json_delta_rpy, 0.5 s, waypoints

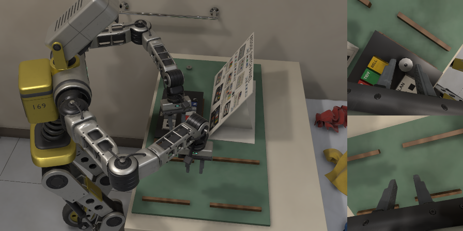R 420 -360 131, 0 0 -100, -94 34 0, 34. L 421 -110 96, 0 -26 -96, -100 0 0, 37. Base. Camera 99 -1337 1311, 18 72 -67, 97 -24 1

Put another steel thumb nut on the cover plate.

{"right": {"position": {"x": -0.2, "y": 0.2, "z": 0.2}}, "left": {"position": {"x": 67.4, "y": 174.3, "z": 20.3}, "rotation": {"roll": 5.3, "pitch": 2.2, "yaw": 13.3}, "grip": 0.37}}
